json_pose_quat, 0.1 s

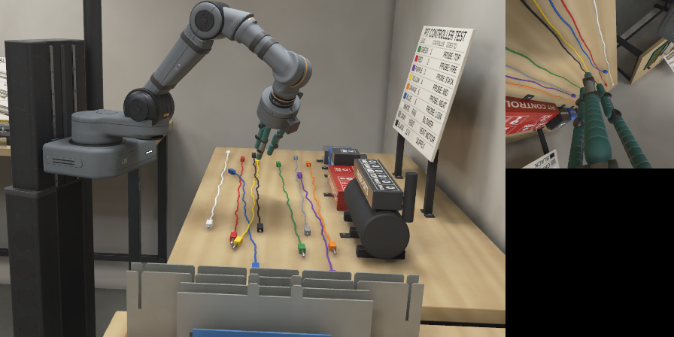R 490 139 993, -39 49 -78, -85 -52 9, 28. Base. Camera 1033 -1457 1347, -33 92 -23, 94 34 3
{"arm": {"position": [0.490, 0.139, 0.993], "rotation": [0.121, -0.817, 0.472, 0.307], "gripper": 0.028}, "base": [0.000, 0.000, 0.000]}

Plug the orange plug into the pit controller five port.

{"arm": {"position": [0.496, 0.192, 0.987], "rotation": [0.135, -0.777, 0.517, 0.334]}}
